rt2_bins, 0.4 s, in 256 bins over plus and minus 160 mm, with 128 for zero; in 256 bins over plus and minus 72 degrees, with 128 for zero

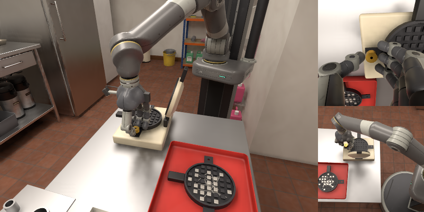R 716 -27 86, -4 -1 -100, -95 -32 4, 30, tips 0 -26 175, 30 22 177, 0 27 178, -30 21 177. Base. Camera 1097 369 497, -69 -51 -51, -60 80 0

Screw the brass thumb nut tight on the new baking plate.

0 127 128 131 128 128 146 199 128 127 128 128 129 128 128 127 128 128 130 128 128 128 128
